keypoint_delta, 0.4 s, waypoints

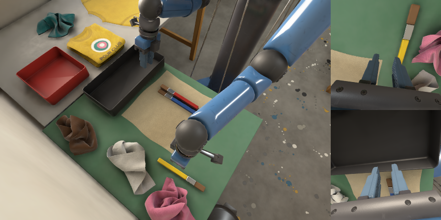R -72 601 541, -12 98 -17, 60 21 77, 26. L 66 644 158, 1 100 1, -55 1 -83, 30. Base. Camera 1503, 1 88 47, 100 -1 0

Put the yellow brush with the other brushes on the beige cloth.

R500500498500501504500499504 L498512464501500500499500500 B499500500
